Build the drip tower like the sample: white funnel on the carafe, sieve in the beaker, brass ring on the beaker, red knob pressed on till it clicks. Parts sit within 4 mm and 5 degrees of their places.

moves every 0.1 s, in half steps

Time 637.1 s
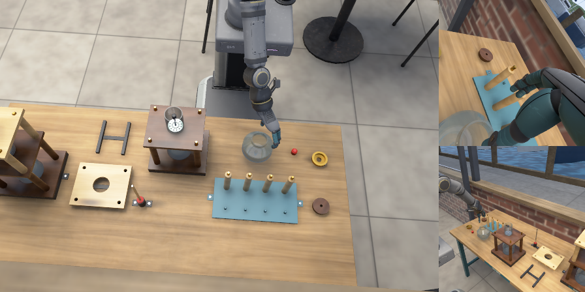C563 R549754387501600499546499411075t513495605i517583605m503583605e523652464

R620570497500468500500
R620570497500468500500
R620570497500468500500
R620570497500466500500
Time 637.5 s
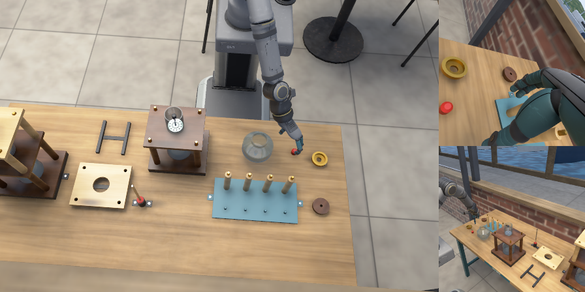C563 R568766386501600500561499421075t513495605i517583605m503583605e527662454

R620570497500466500500e573570459
R617568497500466500500
R613564499500468500500
R604560498500472500500
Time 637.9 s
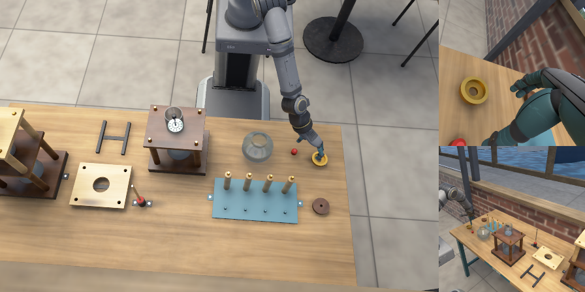C563 R588777386500600500575500434075t513495605i517583605m503583605e539674448

R590552500500476500500
R573544499500480500500
R547528500
hold
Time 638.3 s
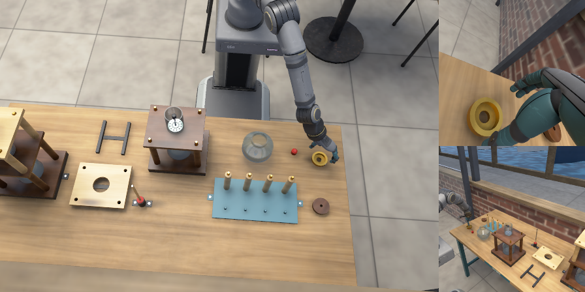C563 R601785385500600501583500444075t513495605i517583605m503583605e549684447

R507502500498498499500
hold
hold
hold
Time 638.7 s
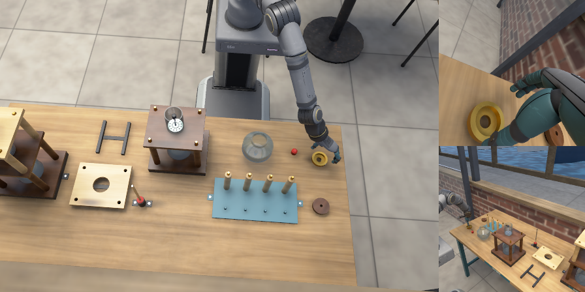C563 R602786385500600500583500444075t513495605i517583605m503583605e550685447

R498518499
R497536500500498500500
R496550499
R497550500
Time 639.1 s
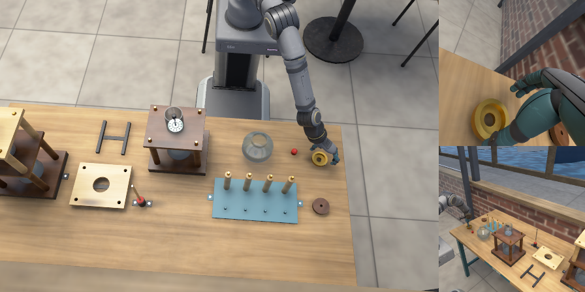C563 R602790385500600500584500445075t513495605i517583605m503583605e549689446

R497544500
R497536500
R498522499
hold
